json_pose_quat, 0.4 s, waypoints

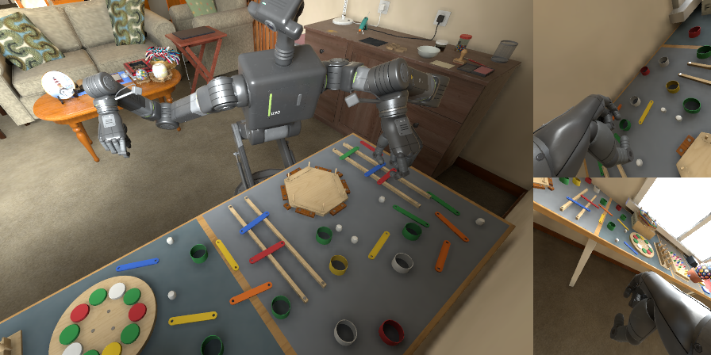R 148 -580 101, 0 0 -100, 100 0 0, 19, tips 17 23 107, 17 70 107, 6 44 74, -10 40 66, -22 40 60. L 584 90 187, 0 0 -100, -100 0 0, 18, tips 16 -24 107, 17 -70 108, 6 -44 74, -10 -40 66, -21 -39 60. Base. Camera 940 -333 637, -68 20 -70, 31 95 -3
{"right": {"position": [0.148, -0.580, 0.101], "rotation": [0.001, -0.707, -0.707, -0.002], "gripper": 0.019, "thumb": [0.017, 0.023, 0.107], "index": [0.017, 0.070, 0.107], "middle": [0.006, 0.044, 0.074], "ring": [-0.010, 0.040, 0.066], "little": [-0.022, 0.040, 0.060]}, "left": {"position": [0.584, 0.090, 0.187], "rotation": [0.000, 0.707, -0.707, -0.001], "gripper": 0.018, "thumb": [0.016, -0.024, 0.107], "index": [0.017, -0.070, 0.108], "middle": [0.006, -0.044, 0.074], "ring": [-0.010, -0.040, 0.066], "little": [-0.021, -0.039, 0.060]}, "base": [0.000, 0.000, 0.000]}

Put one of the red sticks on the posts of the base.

{"right": {"position": [0.148, -0.581, 0.100], "rotation": [0.002, -0.707, -0.707, -0.001], "thumb": [0.016, 0.023, 0.106], "little": [-0.021, 0.040, 0.060]}, "left": {"position": [0.598, 0.126, 0.192], "rotation": [-0.001, 0.707, -0.707, -0.001], "thumb": [0.016, -0.024, 0.106], "index": [0.016, -0.070, 0.108], "little": [-0.021, -0.039, 0.059]}}
